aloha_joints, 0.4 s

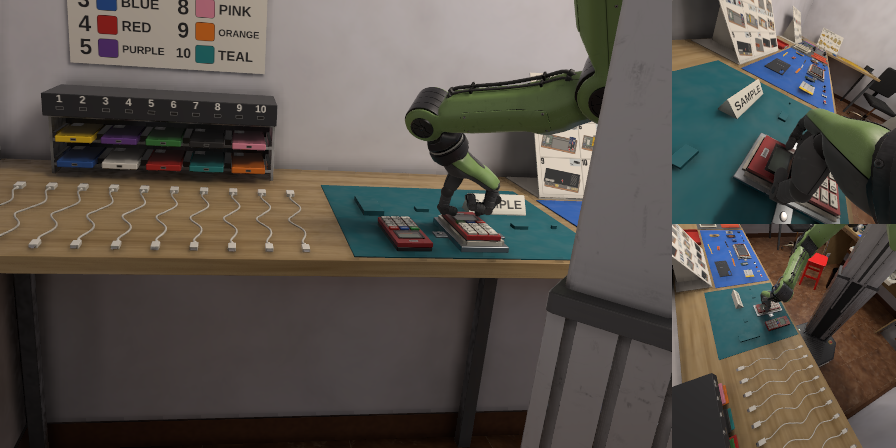R joints -14 32 93 -100 140, 265 -468 27, 13 -13 -98, -71 -71 0, 19, tips 17 23 107, 17 70 108, 7 43 74, -10 40 66. Torso joints 824. Base. Camera -171 565 355, 54 -78 -31, -80 -59 7
[-0.239, 0.560, 1.616, -1.745, 2.450, 0.19, 0.017, 0.023, 0.107, 0.017, 0.070, 0.108, 0.007, 0.043, 0.074, -0.010, 0.040, 0.066, 0.824, 0.000, 0.000, 0.000]

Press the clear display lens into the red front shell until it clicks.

[-0.265, 0.579, 1.674, -1.766, 2.480, 0.19, 0.017, 0.024, 0.106, 0.017, 0.069, 0.108, 0.007, 0.043, 0.074, -0.010, 0.040, 0.066, 0.825, 0.000, 0.000, 0.000]
